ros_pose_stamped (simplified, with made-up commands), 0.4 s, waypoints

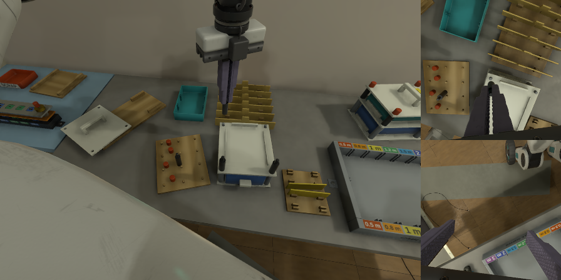R 329 -425 218, 0 0 -100, 30 95 0, 128. L 500 191 174, 0 0 -100, 77 -63 0, 6. Base. Head 29 52. Camera 136 36 495, 54 30 -78, 48 -88 0
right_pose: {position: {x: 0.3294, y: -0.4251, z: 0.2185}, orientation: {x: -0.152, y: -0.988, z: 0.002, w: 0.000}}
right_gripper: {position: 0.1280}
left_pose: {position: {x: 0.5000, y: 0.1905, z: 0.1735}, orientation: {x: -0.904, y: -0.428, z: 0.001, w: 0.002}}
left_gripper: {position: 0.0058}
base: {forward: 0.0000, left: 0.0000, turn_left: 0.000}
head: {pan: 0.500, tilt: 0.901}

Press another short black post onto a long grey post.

right_pose: {position: {x: 0.3294, y: -0.4252, z: 0.2184}, orientation: {x: -0.149, y: -0.989, z: 0.001, w: -0.002}}
left_pose: {position: {x: 0.4997, y: 0.1912, z: 0.1519}, orientation: {x: -0.905, y: -0.425, z: 0.000, w: 0.001}}
left_gripper: {position: 0.0000}
